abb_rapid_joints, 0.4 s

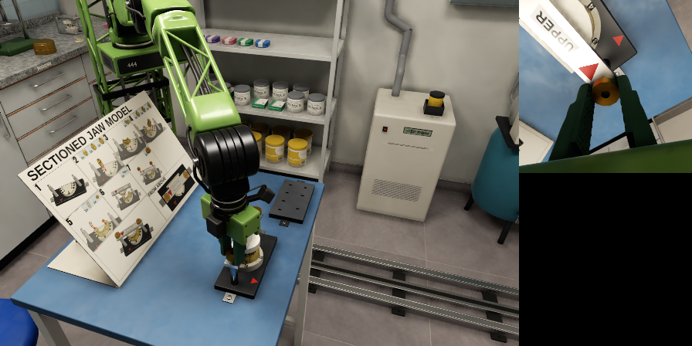R joints 12 73 43 0 64 -113, 1143 -233 951, 0 0 -100, 98 19 0, 27. Torso joints 816. Base. Camera 1589 -490 1513, -67 48 -57, 59 81 -1
MoveAbsJ [12.2,73.1,42.9,0.1,63.9,-113.4], vmax, fine, tool0;
g_MoveTo 27.5;
Set_torso [815.6];
Set_base [0.0,0.0,0.0];

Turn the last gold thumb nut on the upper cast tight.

MoveAbsJ [12.2,73.1,42.9,0.0,63.9,-75.9], vmax, fine, tool0;
g_MoveTo 0.0;
